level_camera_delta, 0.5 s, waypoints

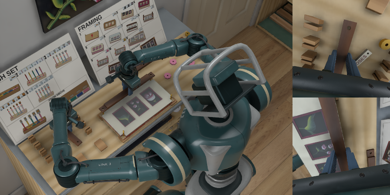R -32 1509 1037, -1 100 1, -67 -1 74, 25. L -284 1563 857, 0 100 1, -67 1 -74, 25. Base. Camera 1588, 3 83 55, 100 -3 0

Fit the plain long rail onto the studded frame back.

R500506500500500500488 L500500500500500500488 B500500500
